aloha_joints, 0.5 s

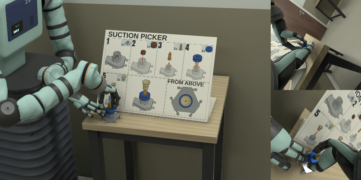R joints 39 29 -49 106 68 -76 16, 403 -2 42, 0 0 -100, 36 93 0, 33, tips 12 16 104, 20 61 105, 6 62 106. L joints 14 6 -66 108 6 -123 102, 304 6 -15, 10 24 -97, -99 -1 -11, 25, tips 47 -87 63, 22 -121 81, 4 -129 85. Torso joints 248. Base. Camera 1040 -1273 827, -34 82 -45, 93 36 -5
[0.252, 0.113, -1.148, 1.879, 0.106, -2.145, 1.779, 0.31, 0.047, -0.087, 0.063, 0.022, -0.121, 0.081, 0.004, -0.129, 0.085, 0.676, 0.502, -0.853, 1.853, 1.188, -1.327, 0.272, 0.41, 0.012, 0.016, 0.104, 0.020, 0.061, 0.105, 0.006, 0.062, 0.106, 0.248, 0.000, 0.000, 0.000]

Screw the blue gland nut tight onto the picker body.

[0.244, 0.093, -1.092, 1.840, 0.196, -2.150, 1.728, 0.13, 0.047, -0.087, 0.063, 0.026, -0.093, 0.101, 0.007, -0.114, 0.098, 0.980, 0.412, -0.957, 1.382, 2.071, -1.698, -0.832, 0.39, 0.013, 0.019, 0.104, 0.020, 0.060, 0.105, 0.006, 0.059, 0.105, 0.246, 0.000, 0.000, 0.000]
